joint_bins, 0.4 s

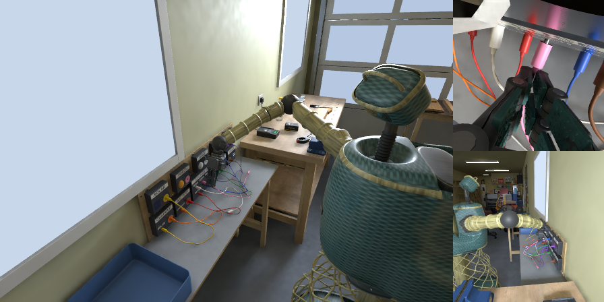R joints 111 53 56 104 -68 -50 51, 764 -224 111, 13 39 -91, -18 -90 -41, 5. Torso joints 621. Base. Camera 325 843 942, 27 -84 -48, -96 -29 -2

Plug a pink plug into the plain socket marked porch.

128 129 129 132 129 125 128 0 129 128 128 128
